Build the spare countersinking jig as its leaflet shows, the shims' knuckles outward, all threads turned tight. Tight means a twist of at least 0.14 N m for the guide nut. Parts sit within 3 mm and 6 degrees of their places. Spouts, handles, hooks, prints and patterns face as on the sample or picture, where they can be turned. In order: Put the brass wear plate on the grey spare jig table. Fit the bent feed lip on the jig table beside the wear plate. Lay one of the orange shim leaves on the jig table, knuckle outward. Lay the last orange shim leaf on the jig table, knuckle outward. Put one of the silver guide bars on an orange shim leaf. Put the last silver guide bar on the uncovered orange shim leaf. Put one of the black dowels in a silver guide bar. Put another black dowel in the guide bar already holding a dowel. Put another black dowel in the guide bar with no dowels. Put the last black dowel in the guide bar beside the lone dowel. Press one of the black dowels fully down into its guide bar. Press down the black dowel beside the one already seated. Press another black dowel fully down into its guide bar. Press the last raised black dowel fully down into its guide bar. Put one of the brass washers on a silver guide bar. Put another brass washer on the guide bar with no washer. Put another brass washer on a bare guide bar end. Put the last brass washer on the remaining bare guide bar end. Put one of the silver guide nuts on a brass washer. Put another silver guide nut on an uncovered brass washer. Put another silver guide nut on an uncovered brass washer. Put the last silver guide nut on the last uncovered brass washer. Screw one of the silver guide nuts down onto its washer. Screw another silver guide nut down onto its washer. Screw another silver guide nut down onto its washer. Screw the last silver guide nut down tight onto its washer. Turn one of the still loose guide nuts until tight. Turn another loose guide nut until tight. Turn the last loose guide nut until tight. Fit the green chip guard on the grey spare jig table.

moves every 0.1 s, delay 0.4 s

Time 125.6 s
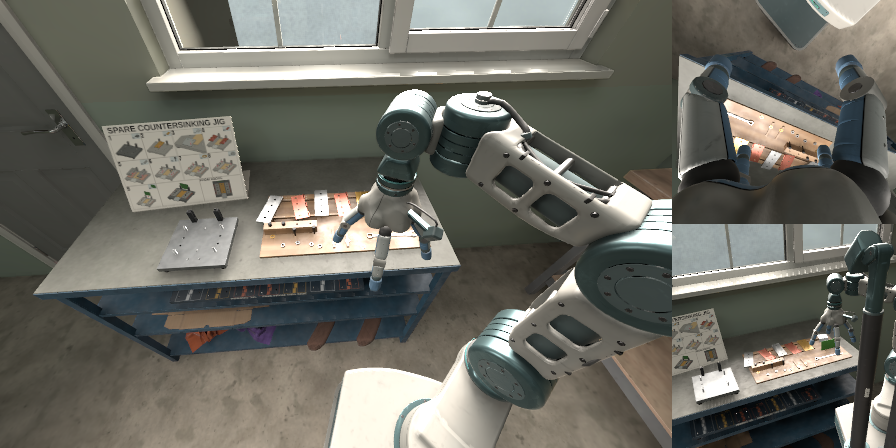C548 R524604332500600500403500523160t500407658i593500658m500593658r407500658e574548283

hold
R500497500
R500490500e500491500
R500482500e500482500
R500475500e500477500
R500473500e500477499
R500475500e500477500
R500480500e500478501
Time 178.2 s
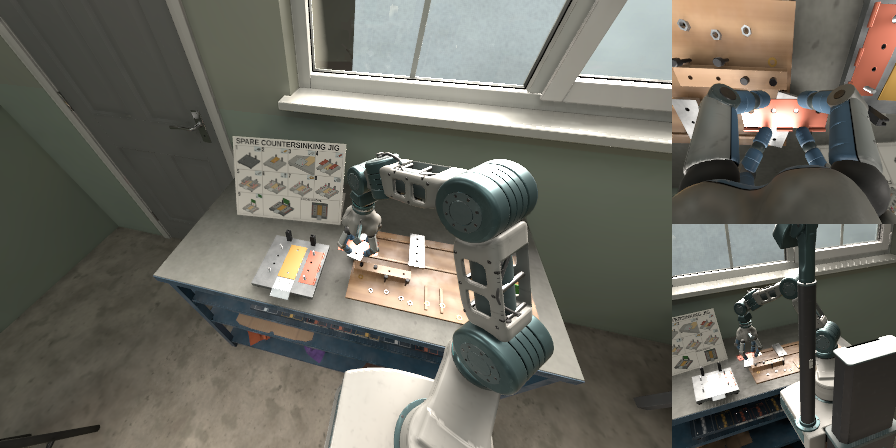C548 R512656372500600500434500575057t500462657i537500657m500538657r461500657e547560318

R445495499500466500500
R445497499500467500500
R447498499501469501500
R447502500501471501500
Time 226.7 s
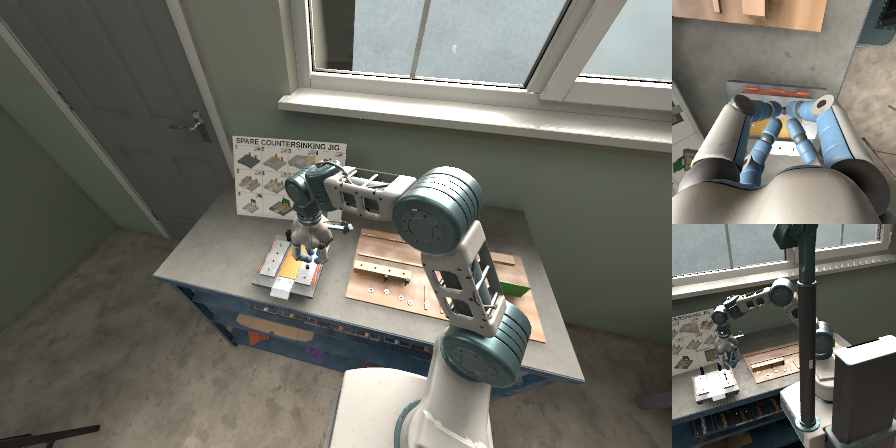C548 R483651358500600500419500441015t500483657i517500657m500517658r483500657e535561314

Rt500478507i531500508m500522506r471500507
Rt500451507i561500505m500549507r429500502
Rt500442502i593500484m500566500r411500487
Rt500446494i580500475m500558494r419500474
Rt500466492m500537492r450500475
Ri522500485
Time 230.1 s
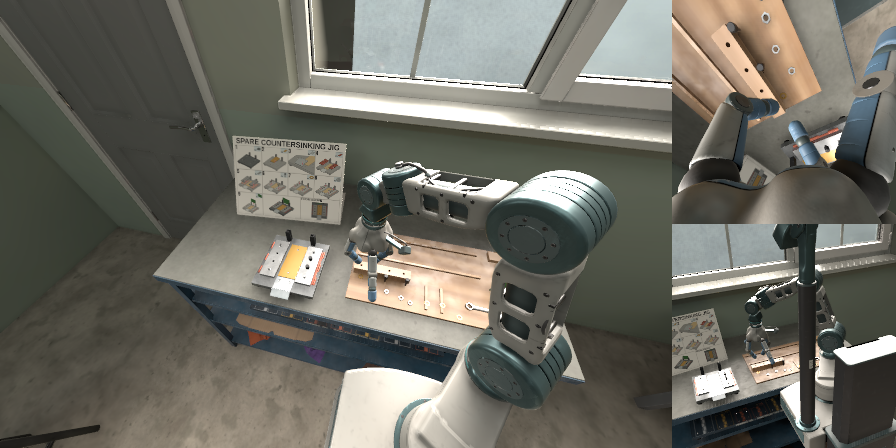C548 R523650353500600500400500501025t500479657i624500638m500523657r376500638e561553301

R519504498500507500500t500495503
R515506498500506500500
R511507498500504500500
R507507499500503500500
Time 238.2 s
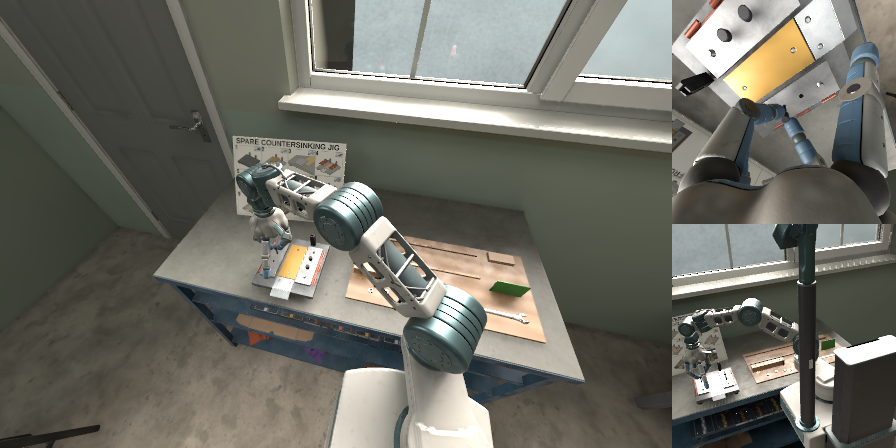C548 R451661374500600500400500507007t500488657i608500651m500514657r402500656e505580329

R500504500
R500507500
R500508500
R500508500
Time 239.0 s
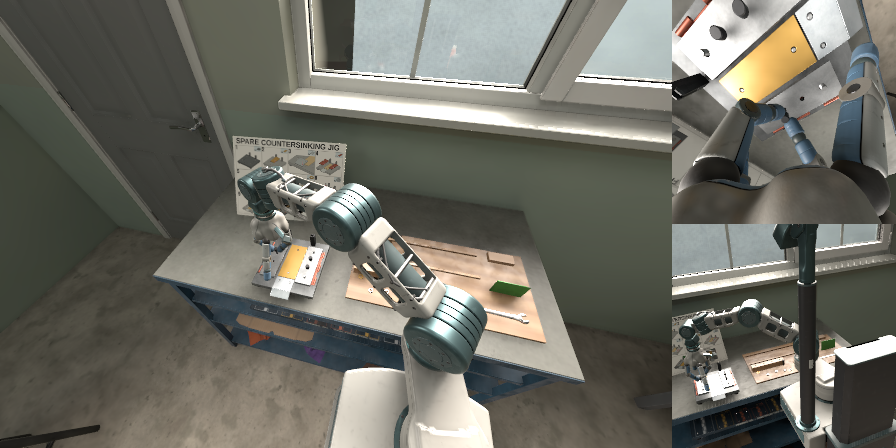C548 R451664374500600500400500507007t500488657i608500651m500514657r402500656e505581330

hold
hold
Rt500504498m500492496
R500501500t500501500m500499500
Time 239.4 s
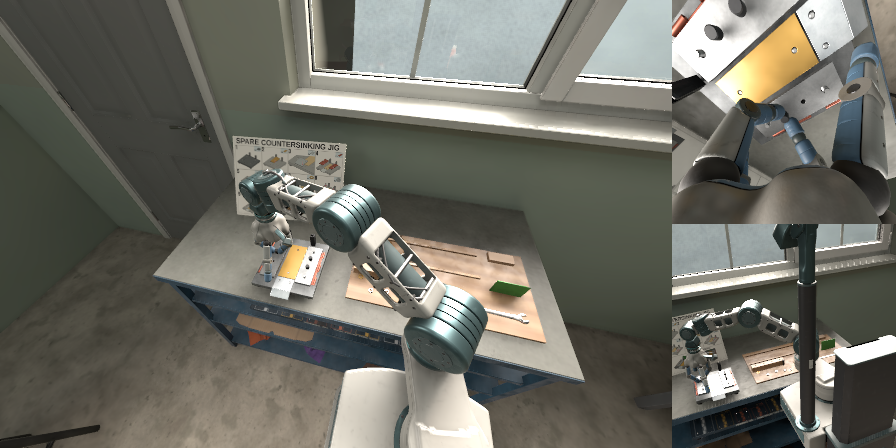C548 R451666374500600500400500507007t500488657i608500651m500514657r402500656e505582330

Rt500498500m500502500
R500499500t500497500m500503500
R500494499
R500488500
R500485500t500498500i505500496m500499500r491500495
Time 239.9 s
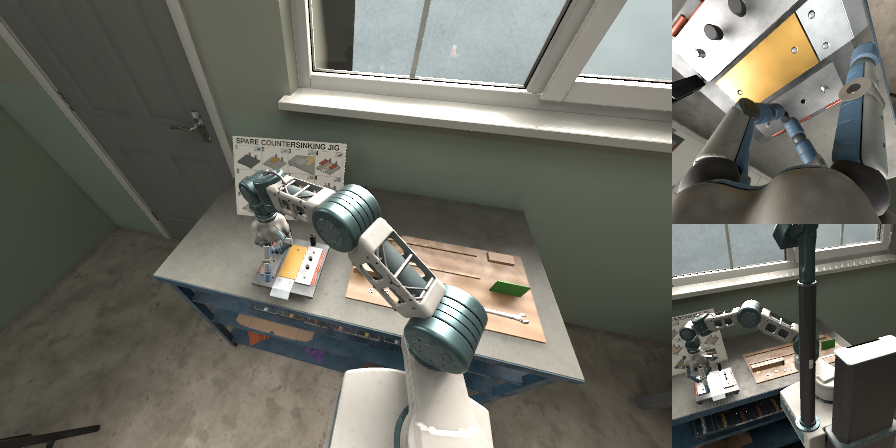C548 R451666374500600500400500507008t500487658i608500651m500515657r402500656e505582330

R499486501t500498500i510500492m500500501r485500491
R499492500t500498500i510500492r480500487
Ri509500492m500501500r484500489
Rt500499500m500501500r488500491
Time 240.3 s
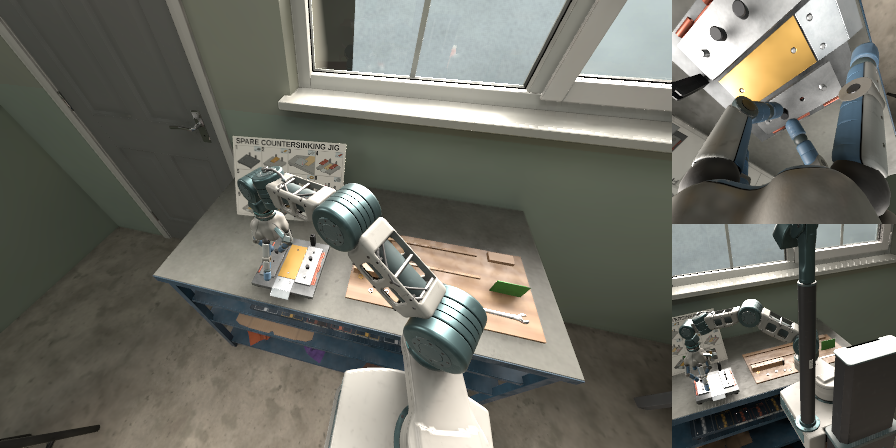C548 R451662374500600500400500507013t500484657i609500650m500517657r401500655e505580329

Ri505500495r492500494
R501498500t500497500m500503500
R501492500i503500497r497500497
R503486500
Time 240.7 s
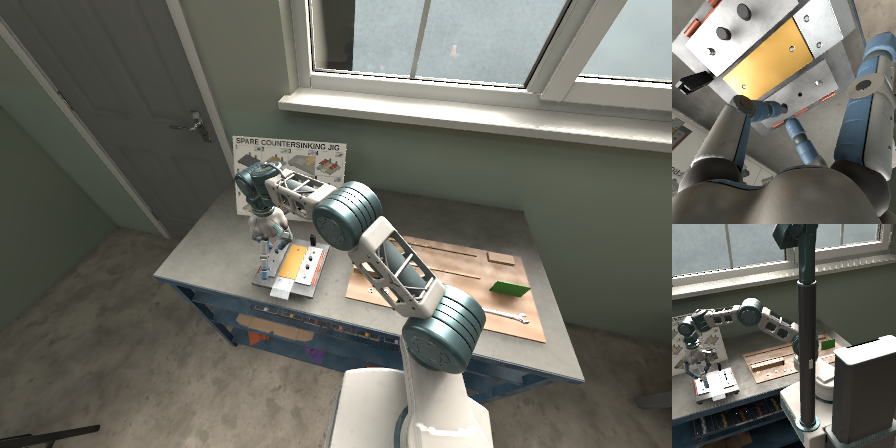C548 R450660374500600500400500507016t500483657i620500642m500517657r382500643e505579329

R512484497
R525487494e524487493
R538491491e535484490
R547495488
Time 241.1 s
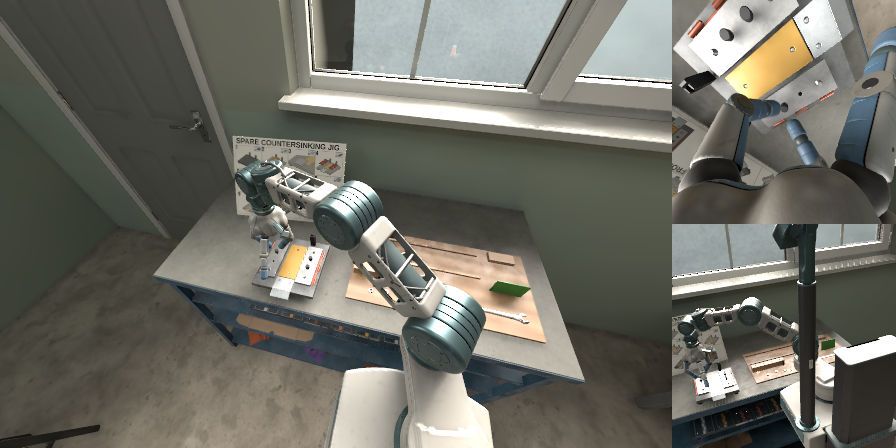C548 R451658374500600500400500507020t500480657i623500639m500520657r377500639e505579329

R551498487
R552499487
R552498487
R552498487
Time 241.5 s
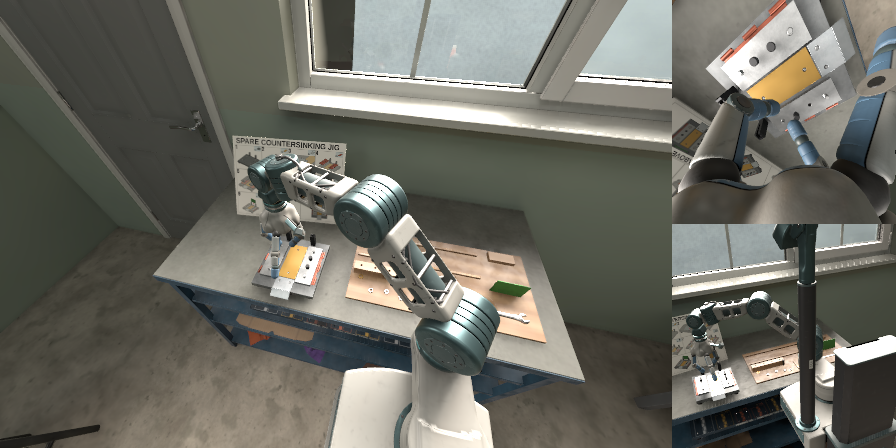C548 R463653371500600500400500507021t500480657i624500638m500520657r376500638e514573326

R552498487
R552498487
R551498487
R552498487
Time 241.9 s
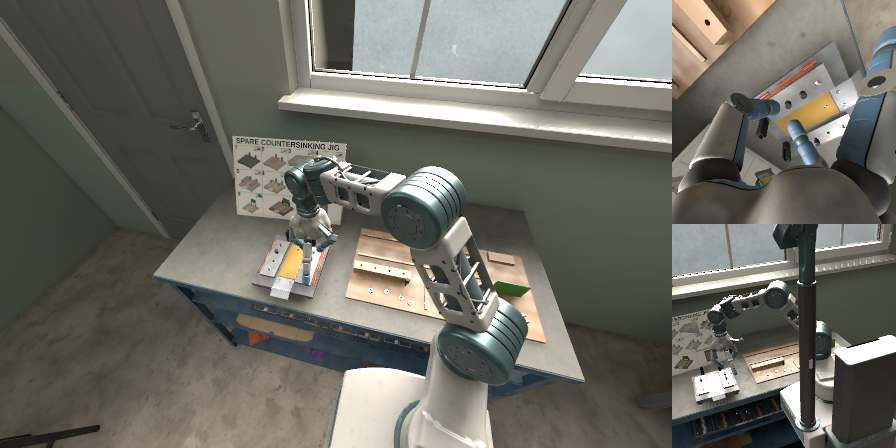C548 R485652365500600501400500507021t500480657i624500638m500520657r376500638e532564319

R552499488
R551499488
R551498487499501500500
R552498487
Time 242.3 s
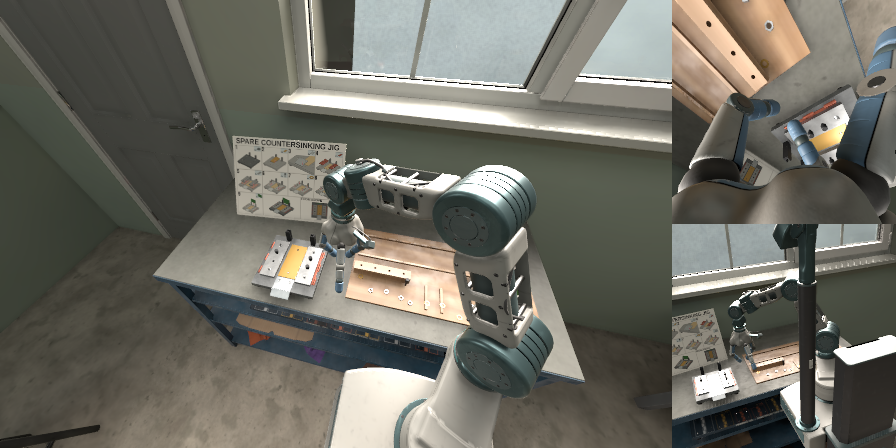C548 R510652359500600500400500507021t500480657i624500638m500520657r376500638e552557309

R552499487
R550500488500500499500
R544501489
R537503491
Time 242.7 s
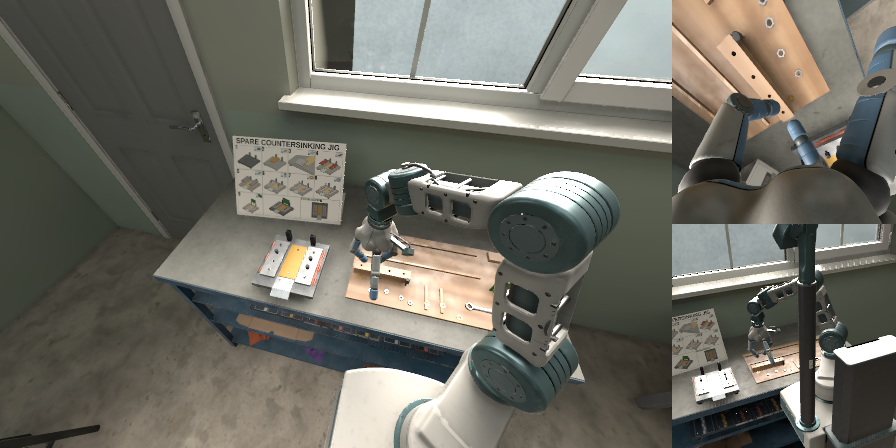C548 R529651354499600500400499508021t500480657i624500638m500520657r376500638e563553302

R526507494
R515509497
R506506498
R502502500
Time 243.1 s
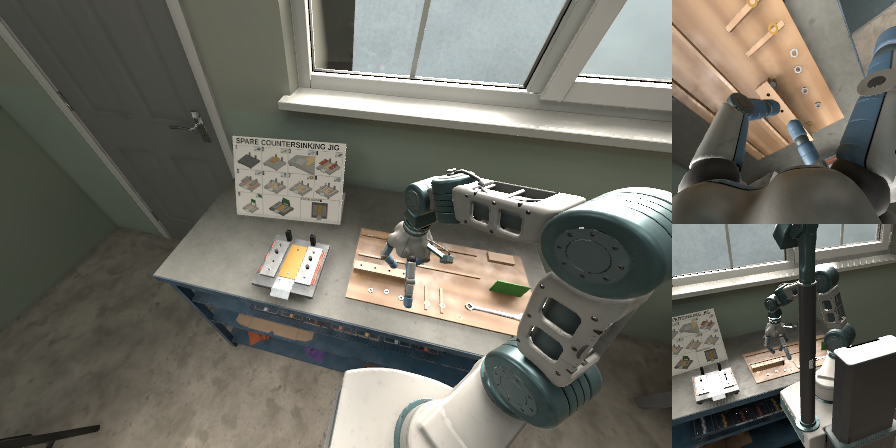C548 R549651350499600500400499507021t500480657i624500638m500520657r376500638e573551292

hold
R500500500
hold
hold
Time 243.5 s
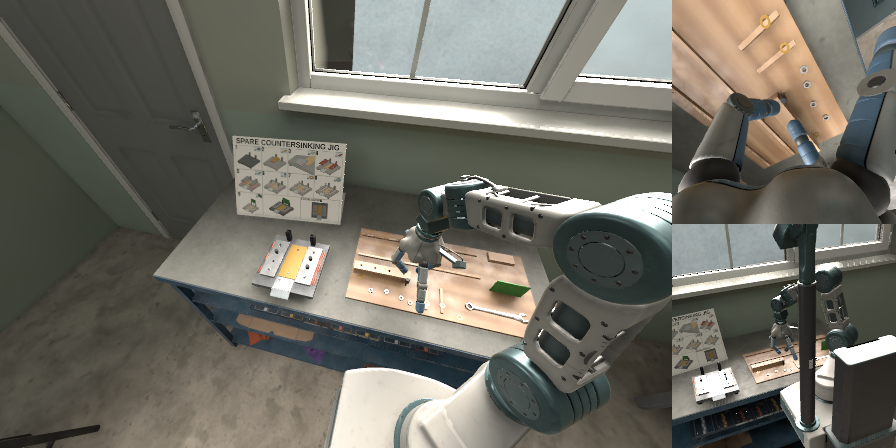C548 R555654348500600500400500508021t500480657i624500638m500520657r376500638e576551291

hold
R500508500
R500516500
R500521500e498507509
R500522500500501500500
R500520499
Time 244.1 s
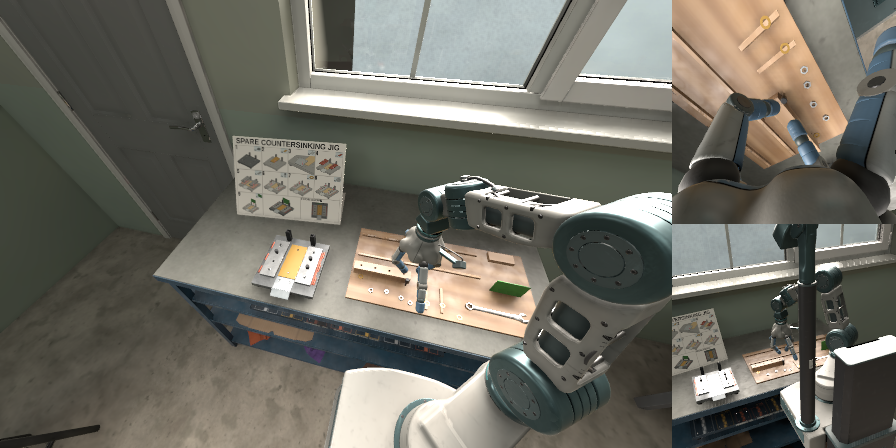C548 R555654348500600500400500508021t500480657i624500638m500520657r376500638e576551290

R500518500
R500513500
R501508500
R500504500
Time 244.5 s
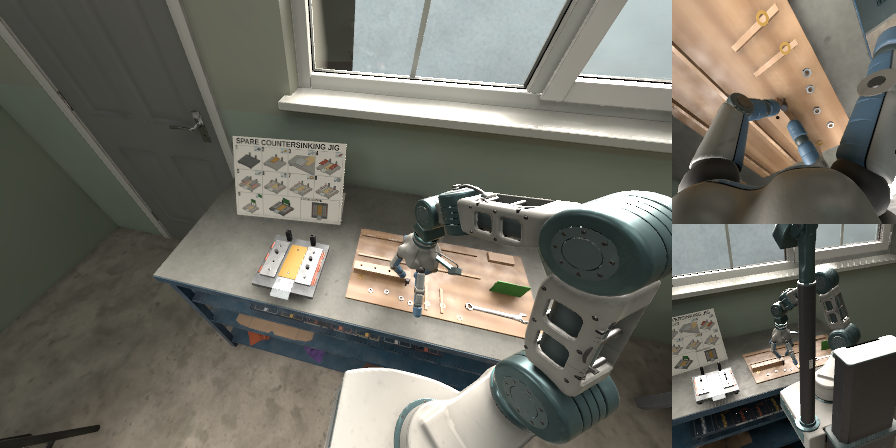C547 R555663348500600500400500509021t500480657i624500638m500520657r376500638e574554296

hold
hold
hold
Rt500505500m500495500
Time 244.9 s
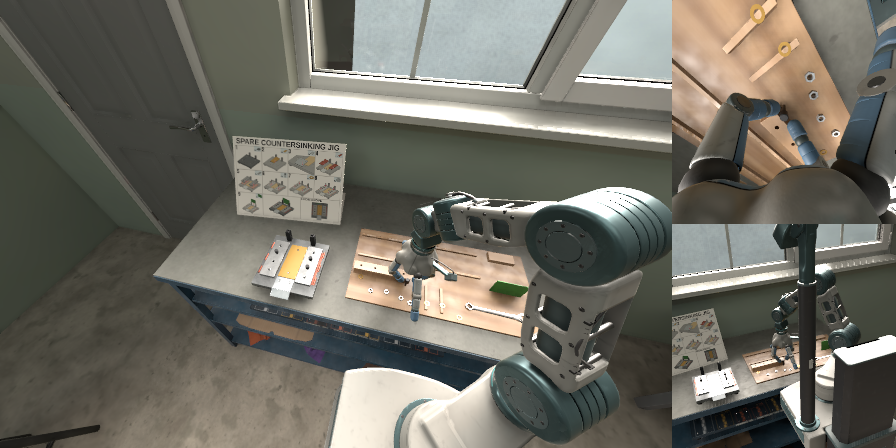C548 R555668348500600500400500509021t500480657i624500638m500520657r376500638e573555298

hold
Rt500505500
Rt500505500m500495500
Rt500505500m500495500
Rt500505500m500495500
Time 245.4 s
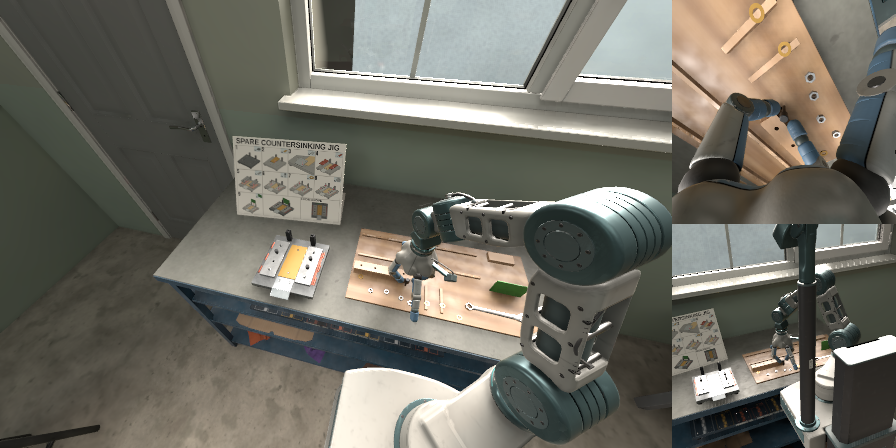C548 R555669348500600500400500509020t500480657i624500638m500520657r376500638e573555298

Rt500503498i499500501m500495497
Rt500506495i495500505m500489493r503500503
Rt500509494i493500506m500484490r507500506
Rr507500506
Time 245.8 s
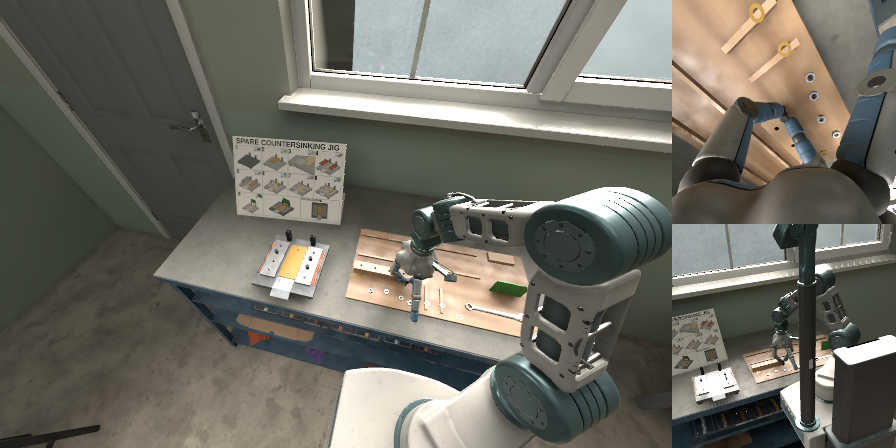C548 R555669348500600500400500509009t500486658i624500638m500515658r376500638e574555298

Rt500506497i493500505m500490495r507500506
Rt500504498i493500505m500495497r507500505
Ri493500505r507500505
Ri493500505m500494497r504500503
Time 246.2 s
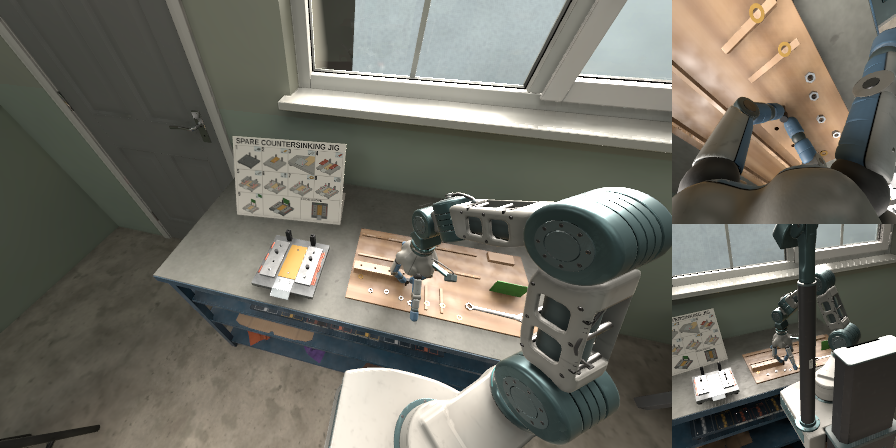C548 R555669348500600500400500509007t500487657i619500642m500513657r380500642e574555298

Rt500504499i493500505r505500503
hold
Ri496500502r502500501
Ri499500500r503500502
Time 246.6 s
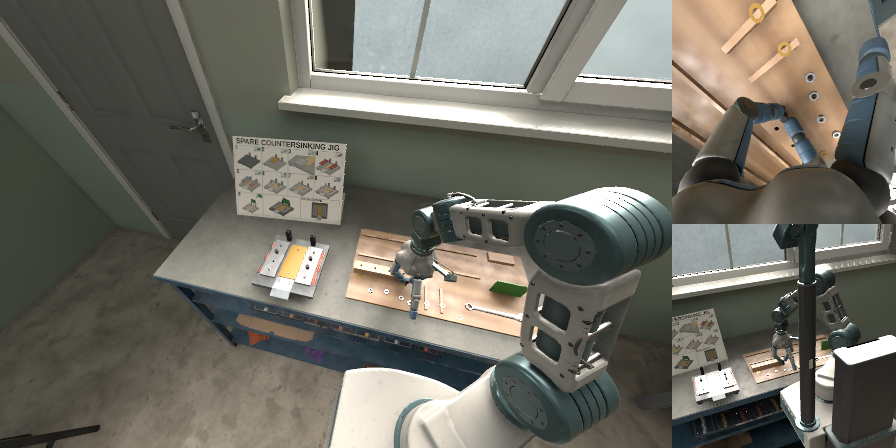C548 R555669348500600500400500509008t500487657i613500647m500514657r387500647e574555298

Rr504500502
Ri499500500r503500502
hold
hold
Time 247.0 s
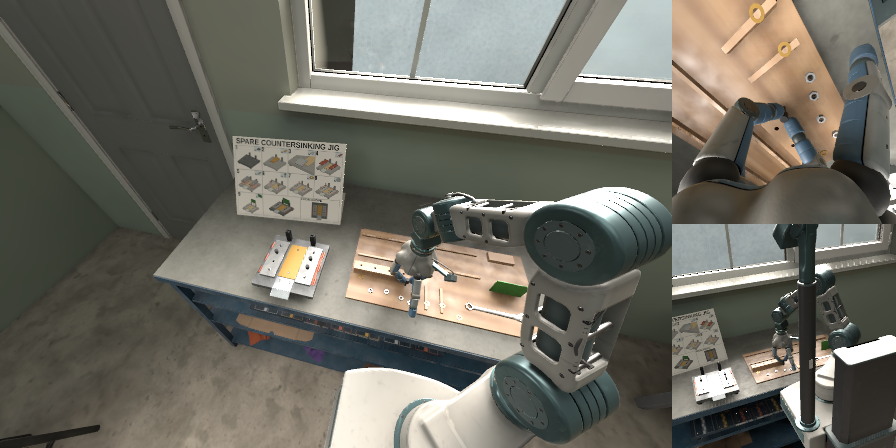C548 R555669348500600500400500509008t500487657i605500652m500514657r392500650e573555298

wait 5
Rt500502499m500496499
Rt500499500m500499500
Rt500498500m500502500
Rt500496500m500504499
Rt500493500i506500497m500506500r495500497
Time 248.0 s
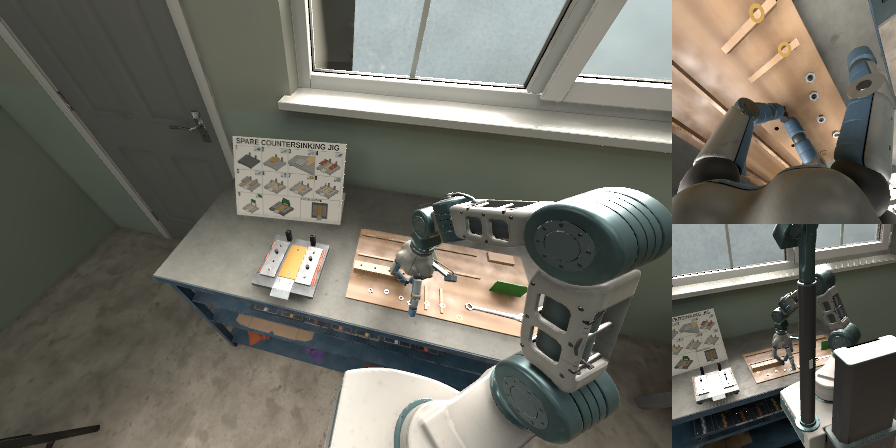C548 R555669348500600500400500509008t500487657i604500652m500514657r395500652e573555298

Ri513500492m500505500r488500492
Rt500496500i515500490m500503500r487500491
Rt500499500i513500491r489500492
Ri509500493r493500494
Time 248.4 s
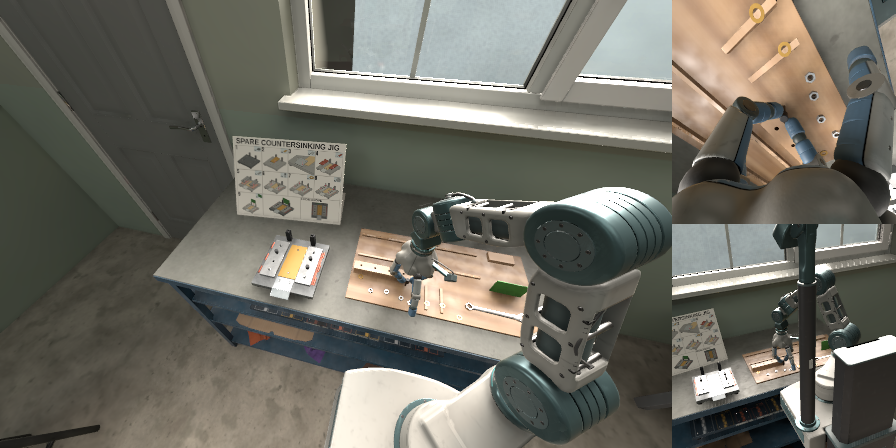C548 R555669348500600500400500509012t500485658i604500652m500516657r395500652e573555298

Ri506500495r494500495
Rr495500496
hold
Rr498500498
